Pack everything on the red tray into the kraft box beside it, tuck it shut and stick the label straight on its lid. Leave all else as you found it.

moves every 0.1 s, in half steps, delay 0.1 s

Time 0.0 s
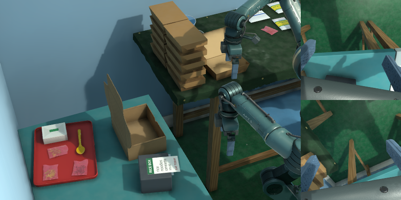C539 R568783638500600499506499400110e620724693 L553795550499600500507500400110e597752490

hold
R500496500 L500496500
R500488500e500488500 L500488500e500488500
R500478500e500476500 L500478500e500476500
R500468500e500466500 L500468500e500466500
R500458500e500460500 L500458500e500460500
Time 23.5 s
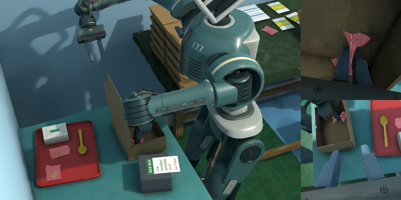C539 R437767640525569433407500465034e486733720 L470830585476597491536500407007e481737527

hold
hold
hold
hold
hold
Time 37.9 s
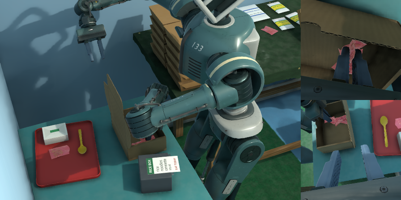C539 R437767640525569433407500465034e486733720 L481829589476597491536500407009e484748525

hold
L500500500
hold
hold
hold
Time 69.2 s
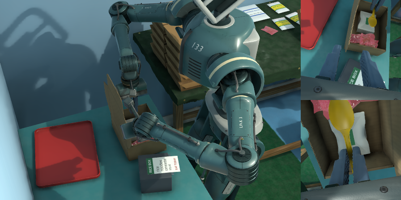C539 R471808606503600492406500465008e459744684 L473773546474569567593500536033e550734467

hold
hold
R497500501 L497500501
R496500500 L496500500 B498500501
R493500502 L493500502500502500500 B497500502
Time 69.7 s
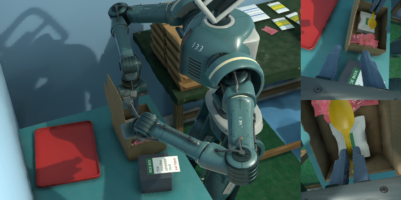C539 R471808606503600492406500465008e459744685 L473773546474569567593500536033e550734467

R492500503 L490500503 B496500504
R488500504500502500500 L486500503500502500500 B494500505
R486500503 L480500503500502500500 B493500506
R486500503500504500500 L479498505500504500500 B492500507
R481500504 L474500505 B490500509
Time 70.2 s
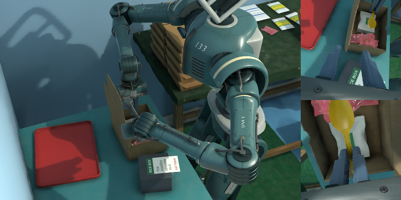C539 R471808606503600492406500465008e461744685 L473773547474569567593500536033e550735468

R478500507502504501500 L470502506500504500500 B489500510
R477500508502504501500 L470500506 B488500510
R476500508500504500500 L466500506500504500500 B487499511
R474500507500506500500 L463500507500504500500 B486499512
R472500506 L463500507500504500500 B486500513
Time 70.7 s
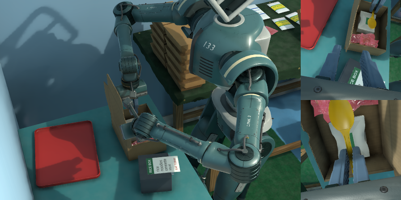C539 R471808606503600492406500465008e465743685 L473773547474569567593499536033e553737472

R469500507500504500500 L461500506499506502500e460496510 B485500513
R469500507500506500500 L457500507499506502500e456500513 B484500514
R469500509499506502500 L456500509500504500500e456506515 B484500514
R469500509499506502500 L458502509500504500500e455508517 B484499515
R467500509500506500500 L457502507500506500500e455504517 B483499515
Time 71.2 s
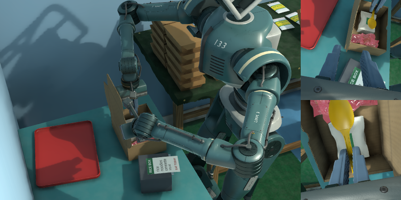C539 R471808606503600492407500464008e469742684 L473773546474569567593500536033e556738478

R467500509500506500500 L456500509500506500500 B483500515
R469500509500506500500 L456500509500506500500 B483500514
R469500507500506500500 L457500507500504500500 B484500514
R469500509500506500500 L457500507500504500500 B484499514
R469500509500504500500 L457500507499506502500 B484499514
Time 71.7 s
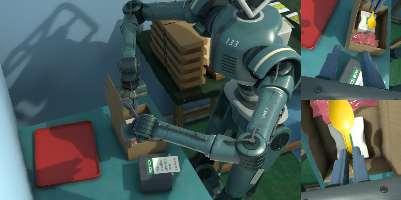C539 R471808605503600492407500464008e474741684 L473773546474569567593499536033e559739485

R471500508500504500500 L458500507499506502500 B485500514
R472500506500506500500 L463500507500504500500 B486500513
R472500506 L464500505500504500500 B486500512
R474500507499504502500 L466500506 B487500511
R478500507499504502500 L467498507500504500500 B488500511
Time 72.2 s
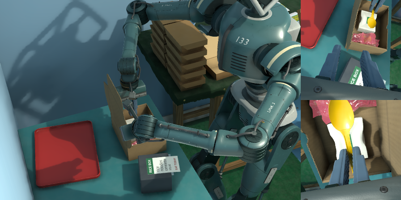C539 R470808605503600492407499464008e478741683 L473773545474569567593500537033e561740493

R479500505500504500500 L471500504 B489499510
R481500505500504500500 L473502503500502500500 B490499508
R483500506 L479502505499502502500 B491500507
R486500503500502500500 L481500504499502502500 B493500506
R489500500 L485500501500502500500 B494500506
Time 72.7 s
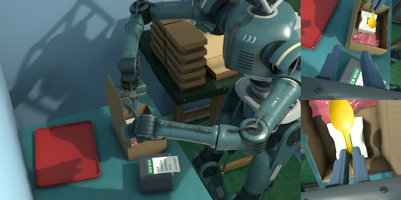C539 R470808605503600492407500464008e481741683 L473773545473569567593500537033e563740500

R491500501500502500500 L486500503 B496500504
R495500502 B497500503
L496500500
hold
hold
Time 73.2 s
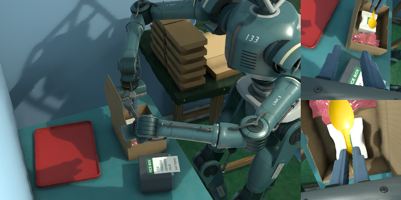C539 R470808605503600492407500464008e481741682 L473773545473569567593500537033e563740502

hold
hold
R506520496
R511542489
R511556487
R508560490
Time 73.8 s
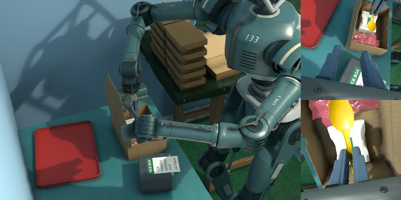C539 R472814603503600492407500464008e481744680 L473773545473569567593500537033e563740502

R507552494
R503538497500500500514
R501520498
hold
hold
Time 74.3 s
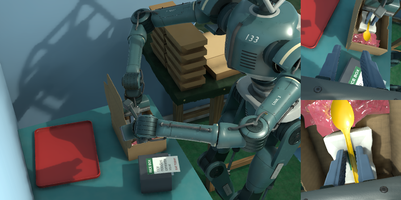C539 R473824602503600492407500464022e482748678 L473773545473569567593500537033e563740502

hold
hold
hold
hold
hold
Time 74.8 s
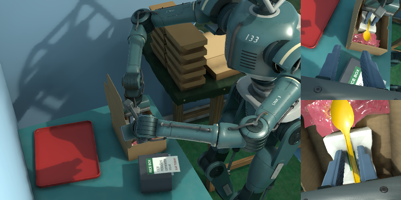C539 R473824602503600492407500464022e482748678 L473773545473569567593500537033e563740502

hold
hold
hold
hold
hold
hold
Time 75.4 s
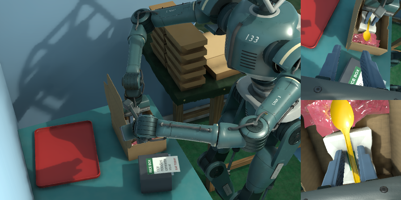C539 R473824602503600492407500464022e482748678 L473773545473569567593500537033e563740502

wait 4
Le500520504
Le499532508
Le497542514
Le495544518
Le493540519
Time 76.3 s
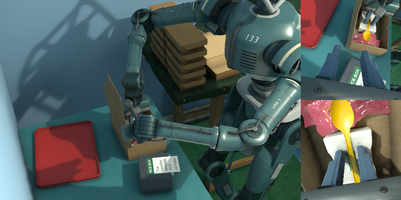C539 R473824602503600492407500464022e482748678 L473773545473569567593500537033e562748504

Le492536521
L497498501e490538526
Le492536527
L500500500e489534528
Le493526523
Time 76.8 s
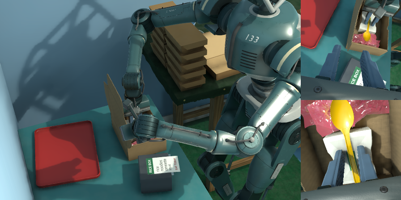C539 R473824602503600492407500464022e482748678 L472773545473569567593500537033e560758511

hold
hold
hold
R499478502 L484520498503500503503
R500454506496502499500 L467542498509500505518
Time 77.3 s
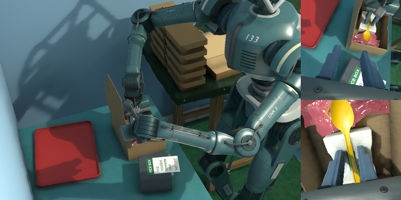C539 R473822602503600492407500464022e482748678 L471775545473568568593500537034e559759513

R495434518491502496500 L452560496515502506500
R494424532486500492500 L446566496517502507519
R491418546476500489500 L456556498513500505500
R489418556470500488500 L469540497509500504500
R481418561466500487500 L484518498
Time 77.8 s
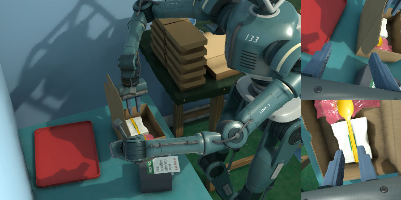C539 R471802612510596475407500464022e487740697 L460789544471558576593500536062e548756524

R468420561466500487504
R452428557466500487500
R439434553469500486503 L501502498
R427444549471500487500
R421452544472500489504
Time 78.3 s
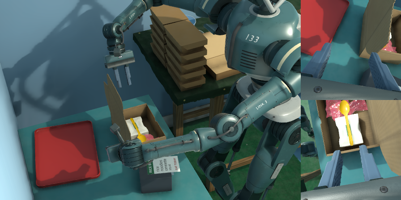C539 R457782627520583447407500464029e496735712 L459790544471558576593500536062e547755525

R420460540474502490500
R428468532478500491500
R445478521485500494500
R463486513491500496500
R482492508
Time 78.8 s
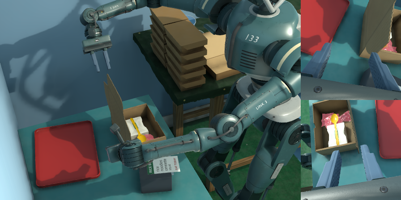C539 R440774635526570433407501464033e492737707 L459790544471558576593500536062e547755525

hold
hold
hold
R508498479494500498500e500496500
R518498453487500495500
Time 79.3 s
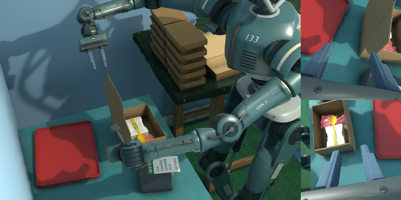C539 R440774633526568432407501464033e492736706 L459790544471558576593500536062e547755525

R527502429483500493500
R533510414481500493500
R531522420487500495500
R527530431493500497497
R522536442
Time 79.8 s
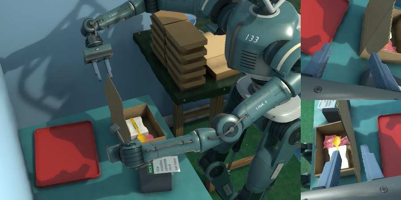C539 R447777615530558424407501464033e490741702 L459790544471558576593500536062e547755525

R520538448
R517534457
R512524470
R506512485
R501504496
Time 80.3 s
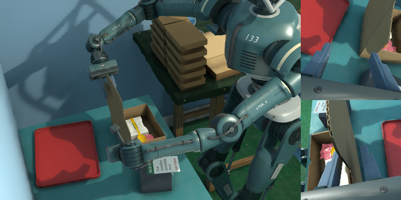C539 R452785604530557424407501464030e488745698 L459790544471558576593500536062e547755525

hold
R500500500499500502470
hold
R500500500500500500500
hold
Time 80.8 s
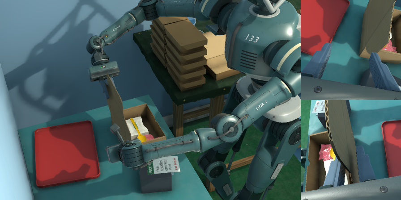C539 R452785604529557424407500464010e488745698 L459790544471558576593500536062e547755525

hold
hold
hold
hold
hold
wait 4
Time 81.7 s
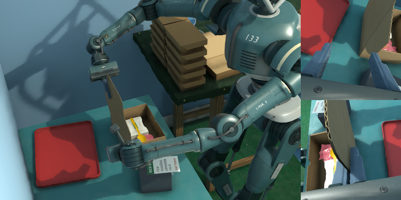C539 R452785604530557424407500464002e488745698 L459790544471558576593500536062e547755525

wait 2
L495508530
L490514558
L502510561
L521502547
L532500534
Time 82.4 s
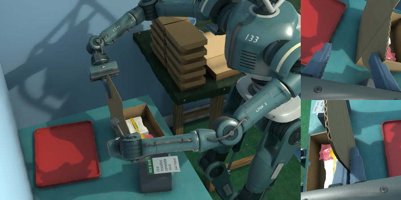C539 R452785604530557424407500464002e488745698 L460792555471558576593500536062e551763526

L536500535
L528500543
L521500547
L510500547
L501500548
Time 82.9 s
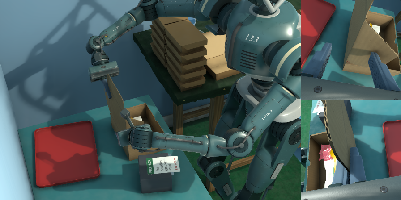C539 R452785604531557424407501463002e488745698 L466792566470558576593500536062e558772525

L501496552
L501494554500500500492
L495496541
L486498525500500500482
L479498509
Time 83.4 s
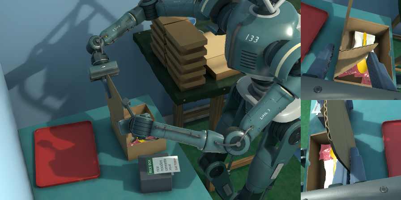C539 R451785604529558424407500464002e488745698 L465791578471558576593500536046e556773530

L479500498499500502476
L482500495
L486500492
hold
hold
